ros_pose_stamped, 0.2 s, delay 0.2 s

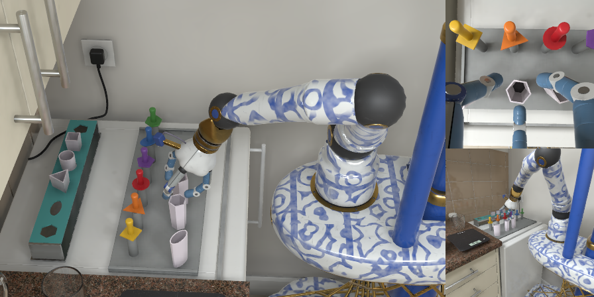R 449 89 985, 46 1 -89, -43 -87 -23, 49, tips 0 -32 147, 28 16 147, -28 16 147. Base. Camera 278 1158 2091, 4 -74 -68, -100 -6 0
pose: {position: {x: 0.4493, y: 0.0893, z: 0.9854}, orientation: {x: -0.941, y: 0.243, z: -0.228, w: 0.064}}
gripper: {position: 0.0489}
thumb: {thumb_x: 0.0000, thumb_y: -0.0324, thumb_z: 0.1469}
index: {index_x: 0.0280, index_y: 0.0161, index_z: 0.1470}
middle: {middle_x: -0.0283, middle_y: 0.0163, middle_z: 0.1467}
base: {forward: 0.0000, left: 0.0000, turn_left: 0.000}

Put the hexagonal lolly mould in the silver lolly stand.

pose: {position: {x: 0.4435, y: 0.0903, z: 0.9811}, orientation: {x: -0.942, y: 0.244, z: -0.224, w: 0.063}}
gripper: {position: 0.0490}
index: {index_x: 0.0281, index_y: 0.0161, index_z: 0.1469}
middle: {middle_x: -0.0293, middle_y: 0.0166, middle_z: 0.1467}
base: {forward: 0.0000, left: -0.0001, turn_left: 0.000}
